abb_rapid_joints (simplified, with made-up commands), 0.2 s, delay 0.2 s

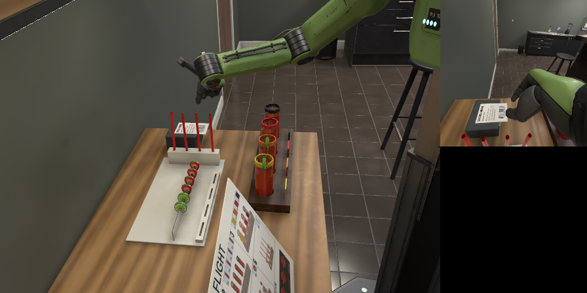R joints 6 46 85 -109 146, 365 -602 1072, 21 -43 -88, -86 -51 5, 9, tips 15 29 125, 15 64 125, 6 44 74, -10 40 66. Torso joints 933. Base. Camera 866 460 1644, -39 -74 -55, -87 50 -6
MoveAbsJ [5.8,45.7,84.7,-109.2,145.7], v10, fine, tool0;
g_MoveTo 9.3;
Set_thumb [15.4,29.5,124.6];
Set_index [15.2,63.7,125.3];
Set_middle [6.2,43.8,74.4];
Set_ring [-9.7,40.5,66.1];
Set_torso [932.5];
Set_base [0.0,0.0,0.0];

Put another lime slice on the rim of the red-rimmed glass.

MoveAbsJ [5.8,45.7,84.6,-109.3,145.7], v40, fine, tool0;
g_MoveTo 8.6;
Set_thumb [15.4,29.4,123.8];
Set_index [15.0,63.5,125.3];
Set_middle [5.8,43.3,73.8];
Set_ring [-9.7,40.6,65.5];
Set_base [44.6,-1.2,-3.1];
